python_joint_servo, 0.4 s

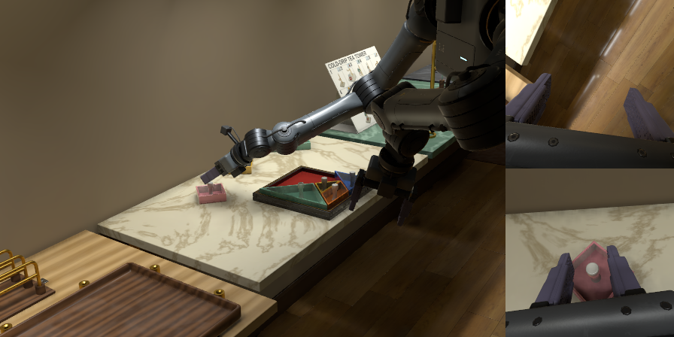R joints 19 31 -31 67 15 -41 -128, 647 -447 75, 70 -41 -59, -51 -86 0, 44. L joints 75 57 -107 141 -52 -31 -131, 281 133 199, 15 -35 -93, -92 30 -26, 94. Torso joints 545. Base. Camera 591 1323 770, -4 -93 -36, -100 6 -4
right.servo_j([0.332, 0.533, -0.544, 1.176, 0.268, -0.709, -2.235])
right.gripper.move(0.044)
left.servo_j([1.317, 1.002, -1.872, 2.463, -0.900, -0.548, -2.295])
left.gripper.move(0.094)
torso.move(0.545)
base.move(0.000, 0.000, 0.000)

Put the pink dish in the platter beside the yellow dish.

right.servo_j([0.364, 0.499, -0.575, 1.064, 0.286, -0.637, -2.227])
right.gripper.move(0.004)
